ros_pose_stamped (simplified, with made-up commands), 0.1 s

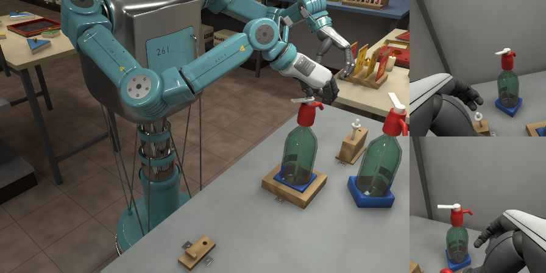R 595 43 314, 4 57 -82, 100 -9 -1, 23, tips 11 20 125, 15 73 125, 6 43 74. L 530 261 282, 13 -48 -87, -96 -27 0, 55, tips 16 -12 125, 24 -82 126, 6 -82 125. Base. Camera 873 -698 690, -55 62 -56, 75 66 -1
right_pose: {position: {x: 0.5953, y: 0.0429, z: 0.3139}, orientation: {x: -0.704, y: -0.643, z: -0.219, w: 0.207}}
right_gripper: {position: 0.0229}
right_thumb: {thumb_x: 0.0114, thumb_y: 0.0203, thumb_z: 0.1247}
right_index: {index_x: 0.0154, index_y: 0.0731, index_z: 0.1251}
right_middle: {middle_x: 0.0064, middle_y: 0.0433, middle_z: 0.0739}
left_pose: {position: {x: 0.5302, y: 0.2613, z: 0.2820}, orientation: {x: 0.769, y: -0.586, z: 0.205, w: 0.154}}
left_gripper: {position: 0.0548}
left_thumb: {thumb_x: 0.0156, thumb_y: -0.0118, thumb_z: 0.1247}
left_index: {index_x: 0.0236, index_y: -0.0816, index_z: 0.1258}
left_middle: {middle_x: 0.0065, middle_y: -0.0815, middle_z: 0.1253}
base: {forward: 0.0000, left: 0.0000, turn_left: 0.000}

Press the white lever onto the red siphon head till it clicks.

right_pose: {position: {x: 0.5959, y: 0.0406, z: 0.3228}, orientation: {x: -0.705, y: -0.644, z: -0.217, w: 0.203}}
right_gripper: {position: 0.0282}
right_thumb: {thumb_x: 0.0044, thumb_y: 0.0143, thumb_z: 0.1237}
right_index: {index_x: 0.0154, index_y: 0.0771, index_z: 0.1251}
right_middle: {middle_x: 0.0064, middle_y: 0.0438, middle_z: 0.0734}
left_pose: {position: {x: 0.5309, y: 0.2610, z: 0.2815}, orientation: {x: 0.769, y: -0.586, z: 0.204, w: 0.154}}
left_gripper: {position: 0.0551}
left_thumb: {thumb_x: 0.0154, thumb_y: -0.0120, thumb_z: 0.1247}
left_index: {index_x: 0.0237, index_y: -0.0825, index_z: 0.1258}
left_middle: {middle_x: 0.0063, middle_y: -0.0815, middle_z: 0.1253}
base: {forward: 0.0000, left: -0.0001, turn_left: 0.000}
